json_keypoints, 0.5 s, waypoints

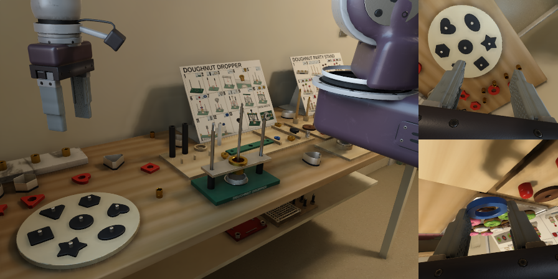R 454 -668 78, 41 -50 -76, 78 63 0, 49. L 406 478 297, 0 1 -100, -64 77 0, 61. Base. Camera -150 608 480, 73 -57 -38, -60 -80 3
{"right": {"points": [404.8, -607.8, 169.8, 426.7, -690.2, 78.5, 480.4, -646.4, 78.2]}, "left": {"points": [405.3, 477.2, 417.0, 380.0, 509.3, 297.1, 431.6, 447.0, 296.8]}, "base": [0.0, 0.0, 0.000]}

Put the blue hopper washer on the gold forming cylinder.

{"right": {"points": [414.1, -577.2, 284.4, 438.4, -657.6, 192.7, 488.6, -615.8, 192.6]}, "left": {"points": [405.7, 477.9, 417.0, 380.3, 509.8, 297.1, 430.9, 446.8, 296.8]}, "base": [-0.2, 0.5, 0.000]}
